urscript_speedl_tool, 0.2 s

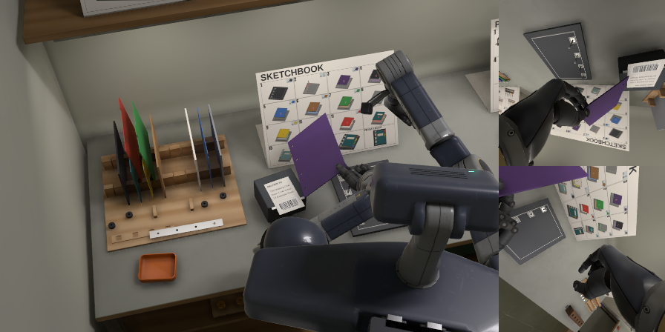R 376 1132 1058, 61 75 -24, -29 50 81, 9, tips 15 30 124, 15 64 126, 6 44 74, -10 40 66, -21 39 60. L 196 1224 989, -53 12 84, -45 -88 -16, 0, tips 19 -42 124, 23 -54 123, 6 -52 124, -10 -41 66, -21 -39 60. Base. Camera 1422, -3 77 63, 100 4 0

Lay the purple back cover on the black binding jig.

speedl(in_tool([-0.001, -0.001, 0.001, 0.00, 0.00, 0.00]), a=5) # right
rq_move(231) # right
set_thumb([0.000, 0.000, 0.000]) # right
set_index([0.000, 0.000, 0.000]) # right
set_middle([0.000, 0.000, 0.000]) # right
set_ring([0.000, 0.000, 0.000]) # right
set_little([0.000, 0.000, 0.000]) # right
speedl(in_tool([-0.079, -0.157, -0.150, -0.33, -0.05, 0.53]), a=5) # left
rq_move(255) # left
set_thumb([0.000, 0.000, 0.000]) # left
set_index([0.000, 0.000, 0.000]) # left
set_middle([0.000, 0.000, 0.000]) # left
set_ring([0.000, 0.000, 0.000]) # left
set_little([0.000, 0.000, 0.000]) # left
set_base([0.000, 0.000, 0.00])
